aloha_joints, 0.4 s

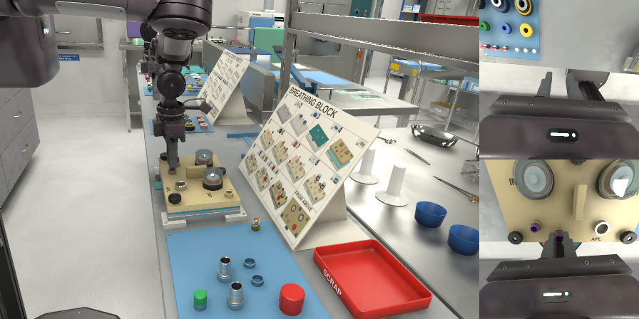R joints 88 9 -110 99 -70 -5 -5, 380 15 936, 0 0 -100, 8 -100 0, 14. L joints 119 85 -126 118 -82 -2 -58, 368 389 1021, 0 0 -100, 0 -100 0, 27. Torso joints 836. Base. Camera 297 -837 1321, 27 87 -40, 96 -28 6
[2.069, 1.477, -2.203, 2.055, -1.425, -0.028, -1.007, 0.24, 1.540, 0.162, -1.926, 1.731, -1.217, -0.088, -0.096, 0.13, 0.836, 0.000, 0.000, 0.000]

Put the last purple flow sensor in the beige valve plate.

[2.073, 1.478, -2.201, 2.056, -1.430, -0.026, -1.007, 0.24, 1.504, 0.171, -1.888, 1.725, -1.256, -0.123, 0.723, 0.00, 0.834, 0.000, 0.000, 0.000]
